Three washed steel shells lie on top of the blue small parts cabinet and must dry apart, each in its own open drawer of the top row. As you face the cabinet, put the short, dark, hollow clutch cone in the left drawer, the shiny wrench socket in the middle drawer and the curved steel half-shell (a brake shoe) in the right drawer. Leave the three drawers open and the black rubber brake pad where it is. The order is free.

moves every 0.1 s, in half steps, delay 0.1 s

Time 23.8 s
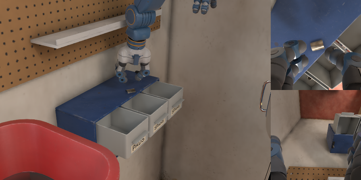C524 R565536522500600500447500415115t500428616i515570617m485570617e632443516 L496589480487597520598509517028t500526616i515476617m485476618e539483425

L496530505501506502500t500502500
L496536505
L495534503500502500500
L498526501
L500518500
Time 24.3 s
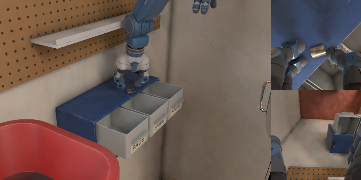C524 R565536522500600500447500415115t500428616i515570617m485570617e632443516 L495597481488597521598509515033t500528616i515473617m485473618e538491426

hold
L500504497
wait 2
Lt500496500i500505500m500505500
hold
Li500505500m500506500
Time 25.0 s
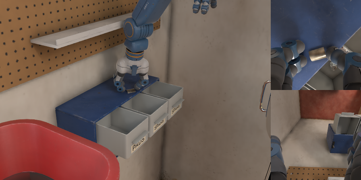C524 R565536522500600500447500415115t500428616i515570617m485570617e632443516 L495598481488597521598509515030t500527616i515474618m485474618e538492426

Lt500496501i500505500m500506500
Lt500496501i500505500m500506500
Lt500496501i500505500m500506500
Lt500499500i500506500m500501500
Li500506500m500501499
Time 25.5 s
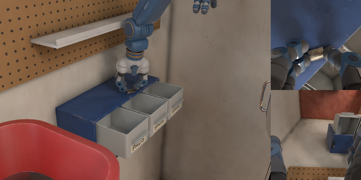C524 R565536522500600500447500415115t500428616i515570617m485570617e632443516 L495598481488597521598509515019t500523617i515481618m485480619e538492426

Li500506500
Lt500500499i500507502
Li500507502
Li500508500
hold
